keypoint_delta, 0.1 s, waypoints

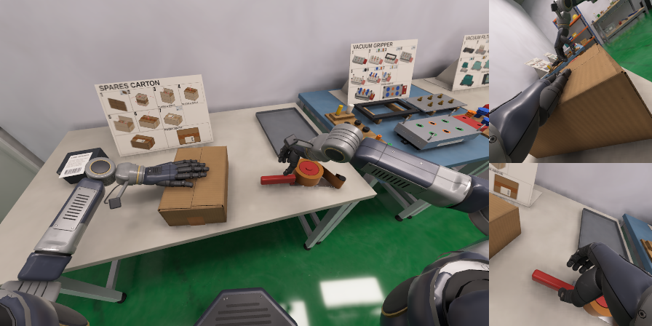R 139 451 407, -27 96 -2, -8 0 100, 44, tips 15 17 124, 21 76 125, 4 76 125, -12 77 121, -27 79 109. L -206 506 351, 44 89 13, -86 46 -23, 30, tips 56 -104 74, 27 -144 97, 4 -153 102, -18 -145 98, -40 -123 85. Base. Head -3 47. Camera 1317, 0 73 68, 100 0 0

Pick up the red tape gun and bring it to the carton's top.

R500520500500500504500500496t500499500i500500500m500500500r500500500l500500500 L503506501497500499491506497t500501501i500502502m500504504r501501501 B500501499 E496498
